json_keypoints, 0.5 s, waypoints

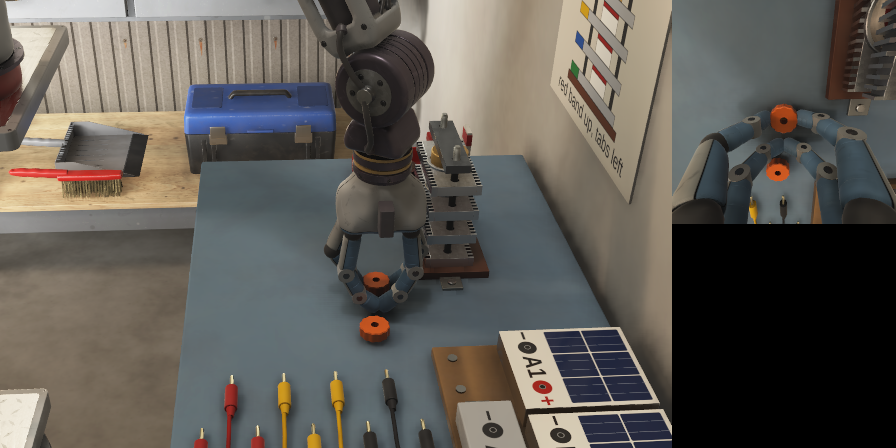R 740 -292 857, 1 0 -100, 100 0 1, 23, tips 19 -19 146, 18 20 146, -18 4 146, -18 -6 146. Camera 630 -1082 1455, 7 84 -54, 100 -7 1
{"arm": {"points": [739.3, -291.6, 977.2, 718.9, -291.6, 857.0, 761.9, -291.5, 857.4], "thumb": [18.6, -19.3, 145.9], "index": [18.4, 19.7, 145.7], "middle": [-18.4, 4.4, 146.3], "ring": [-18.4, -5.7, 146.1]}}

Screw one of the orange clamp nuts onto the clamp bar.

{"arm": {"points": [739.6, -290.7, 1045.9, 726.8, -292.7, 925.8, 754.7, -288.5, 926.1], "thumb": [18.5, -3.4, 139.5], "index": [18.4, -3.8, 136.4], "middle": [-18.4, -19.7, 132.6], "ring": [-18.4, 18.1, 132.5]}}
